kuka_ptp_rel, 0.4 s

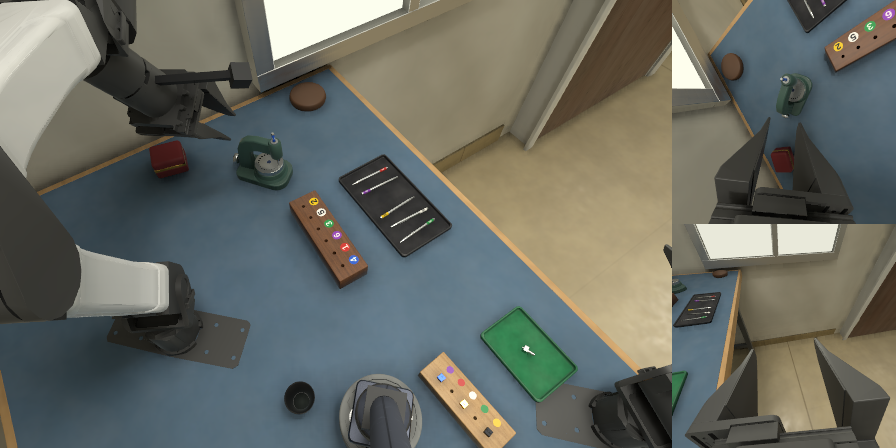R joints -65 1 143 59 22 55, 281 -368 879, 78 52 -34, 60 -78 18, 75. L joints -17 -21 121 59 72 75, 326 283 917, 42 -20 -89, -90 -2 -43, 35. Camera -71 34 1349, 51 11 -85, 20 -98 -1

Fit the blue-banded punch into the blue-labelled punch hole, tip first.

L: PTP_REL {A1 22.75, A2 4.99, A3 -10.08, A4 5.59, A5 24.82, A6 3.46}
